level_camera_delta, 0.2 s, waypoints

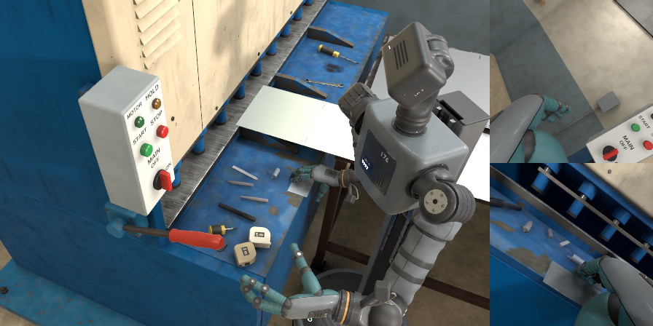R 224 1221 1055, -50 86 14, -79 -51 35, 96, tips 15 -12 123, 21 107 124, 4 110 124, -13 108 121, -28 104 102. L 55 746 457, -61 -10 79, 79 -1 61, 96, tips 15 12 123, 21 -106 124, 4 -106 125, -13 -107 122, -28 -104 102. Camera 1200, 1 72 70, 100 -1 0

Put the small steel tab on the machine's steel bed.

R512496495500500499500t500500500i500498501m500496501r500499500 L500500500
